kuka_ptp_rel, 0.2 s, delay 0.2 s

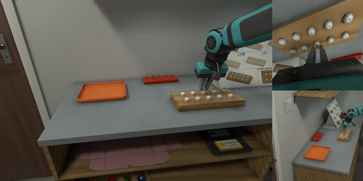R joints 12 -11 124 -6 48 15, 575 -126 853, 32 -14 -94, 41 91 0, 14. Camera 107 411 1155, 82 -37 -43, -42 -91 -3

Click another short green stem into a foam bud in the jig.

PTP_REL {A1 -1.96, A2 2.56, A3 -3.97, A4 -0.36, A5 1.03, A6 -0.18}
